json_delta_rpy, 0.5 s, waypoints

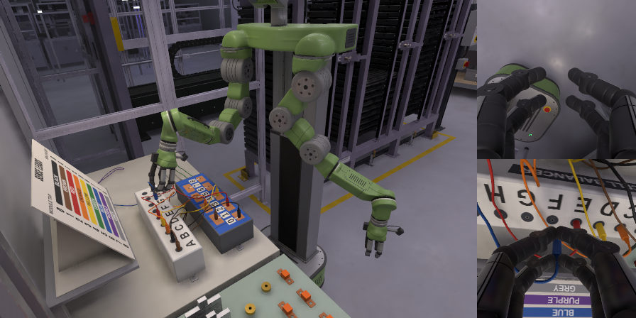R 599 -66 1010, 41 1 -91, -3 100 0, 0, tips 19 -5 147, 18 6 147, -18 9 146, -18 -9 147. L 4 490 669, 0 1 -100, 89 47 0, 24, tips 18 20 146, 18 -20 147, -18 -20 147, -18 20 147. Base. Camera 917 777 1586, -56 -67 -49, -75 66 -6

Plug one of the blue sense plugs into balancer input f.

{"right": {"position": {"x": -0.1, "y": 7.4, "z": -9.6}, "rotation": {"roll": -0.1, "pitch": -0.6, "yaw": 1.9}, "thumb": {"thumb_x": 0.0, "thumb_y": 9.3, "thumb_z": -4.4}, "index": {"index_x": 0.0, "index_y": -14.3, "index_z": -6.5}, "middle": {"middle_x": 0.0, "middle_y": -13.4, "middle_z": -6.1}, "ring": {"ring_x": 0.0, "ring_y": 13.9, "ring_z": -6.2}}, "left": {"position": {"x": 0.2, "y": -0.2, "z": 0.1}, "rotation": {"roll": 0.1, "pitch": 0.0, "yaw": 0.0}, "index": {"index_x": 0.0, "index_y": 0.1, "index_z": -0.1}, "middle": {"middle_x": 0.0, "middle_y": 0.1, "middle_z": -0.1}, "ring": {"ring_x": 0.0, "ring_y": -0.3, "ring_z": -0.1}}, "base": {"forward": -0.1, "left": 0.0, "turn_left": 0.0}}
